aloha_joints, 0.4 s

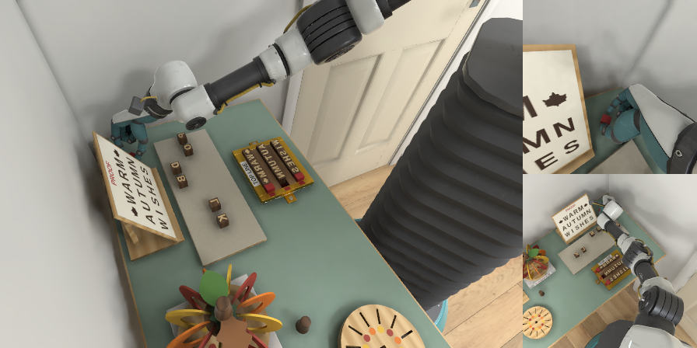R joints 21 41 34 16 -29 67, 411 -712 29, 33 7 -94, 20 -98 0, 14, tips 15 26 124, 15 68 125, 6 43 74, -10 40 66, -21 39 60. Torso joints 438. Base. Camera 686 -211 597, -56 -29 -78, -55 83 8
[0.368, 0.707, 0.588, 0.282, -0.513, 1.171, 0.15, 0.015, 0.026, 0.124, 0.015, 0.068, 0.125, 0.006, 0.043, 0.074, -0.010, 0.040, 0.066, -0.021, 0.039, 0.060, 0.438, 0.000, 0.000, 0.000]

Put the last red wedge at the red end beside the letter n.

[0.386, 0.699, 0.555, 0.274, -0.493, 1.163, 0.13, 0.015, 0.028, 0.124, 0.015, 0.067, 0.125, 0.006, 0.043, 0.074, -0.010, 0.040, 0.066, -0.021, 0.039, 0.059, 0.438, 0.000, 0.000, 0.000]
